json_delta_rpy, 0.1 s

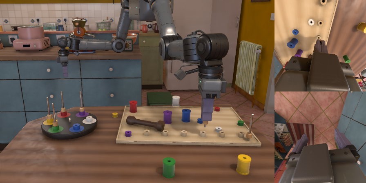R 496 -260 837, 0 0 -100, 0 -100 0, 94. L 93 832 939, 0 0 -100, 37 93 0, 5. Base. Camera 484 1438 1247, -26 -91 -31, -96 28 -1

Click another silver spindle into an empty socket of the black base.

{"left": {"position": {"x": 22.4, "y": -8.4, "z": 0.5}, "grip": 0.00}}
